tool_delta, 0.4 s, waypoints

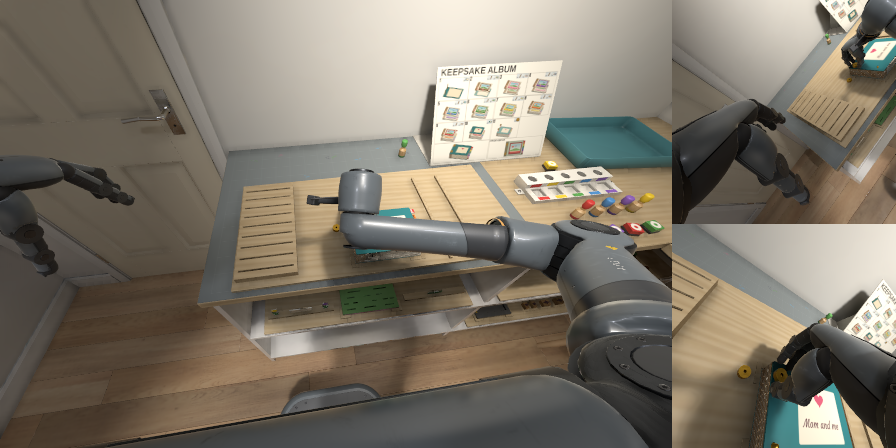R 46 499 419, 1 100 1, 18 -1 98, 29, tips 17 24 123, 26 70 124, 6 69 124, -13 40 66. L -336 267 203, 0 100 0, -21 0 -98, 96, tips 17 13 122, 29 -106 123, 6 -107 125, -18 -107 121. Base. Head -8 52. Camera 574, 0 79 62, 100 0 0

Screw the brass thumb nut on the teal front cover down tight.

R500499500500500409499t500500500i500500500m500500500r500500500 L500500500500500500500t500500500i500500500m500500500r500500500 B500500500
